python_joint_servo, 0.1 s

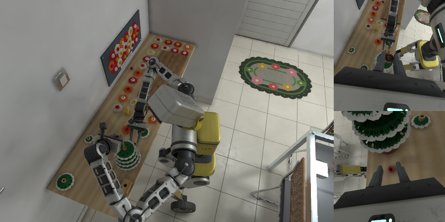R joints 88 52 -115 129 -110 25 1, 336 -37 58, 12 70 -70, 99 -17 0, 37. L joints 98 52 -63 102 135 -88 142, 365 114 372, -15 -69 -71, -98 21 0, 22. Torso joints 353. Base. Camera 127 577 1288, 2 -57 -82, -100 -7 3
right.servo_j([1.529, 0.901, -2.015, 2.243, -1.917, 0.430, 0.017])
right.gripper.move(0.037)
left.servo_j([1.719, 0.911, -1.092, 1.788, 2.356, -1.529, 2.471])
left.gripper.move(0.022)
torso.move(0.353)
base.move(0.000, 0.000, 0.000)

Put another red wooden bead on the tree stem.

right.servo_j([1.529, 0.901, -2.016, 2.243, -1.916, 0.429, 0.016])
left.servo_j([1.721, 0.899, -1.094, 1.792, 2.352, -1.520, 2.482])
left.gripper.move(0.019)
